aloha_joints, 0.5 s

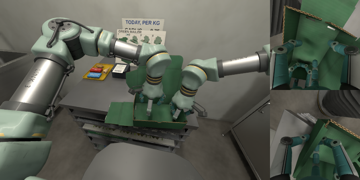R joints 122 26 -129 113 -84 70 134, 432 -129 875, -7 2 -100, -9 100 3, 12, tips 0 -25 144, 5 7 140, -5 8 139. L joints 113 14 -106 104 -97 90 117, 435 8 919, 0 0 -100, 52 85 0, 80, tips 0 48 147, 42 -24 146, -42 -24 147. Torso joints 259. Base. Head 11 41. Camera 109 16 1302, 73 15 -66, 20 -98 0
[1.970, 0.243, -1.848, 1.820, -1.696, 1.572, 2.037, 0.56, 0.000, 0.048, 0.147, 0.042, -0.024, 0.146, -0.042, -0.024, 0.147, 2.126, 0.451, -2.251, 1.967, -1.470, 1.221, 2.345, 0.09, 0.000, -0.025, 0.144, 0.005, 0.007, 0.140, -0.005, 0.008, 0.139, 0.259, 0.000, 0.000, 0.000, 0.200, 0.722]

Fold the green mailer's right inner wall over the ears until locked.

[1.862, 0.233, -1.899, 1.844, -1.791, 1.484, 2.124, 0.57, 0.000, 0.048, 0.147, 0.041, -0.024, 0.147, -0.042, -0.024, 0.147, 2.127, 0.446, -2.253, 1.967, -1.471, 1.224, 2.347, 0.06, 0.000, 0.002, 0.129, -0.016, -0.010, 0.121, 0.015, -0.008, 0.122, 0.259, 0.000, 0.000, 0.000, 0.199, 0.722]
